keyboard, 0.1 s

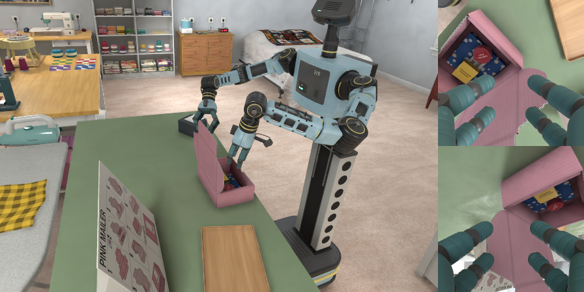R -37 611 1237, -7 73 -68, 97 -11 -21, 35, tips 18 -25 131, 19 26 131, -19 26 131, -19 -26 131. L 83 564 915, -19 97 15, -37 7 -93, 31, tips 19 24 131, 19 -24 131, -19 -24 131, -19 24 131. Base. Camera 1655, 2 49 87, 100 -4 0

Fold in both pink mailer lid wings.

R> a14 f1 s6 k3 q3 j2 x4 thumb 0 -2 0 index 0 3 1 middle 0 3 1 ring 0 -3 1 L> a13 f1 s7 e6 j1 x1
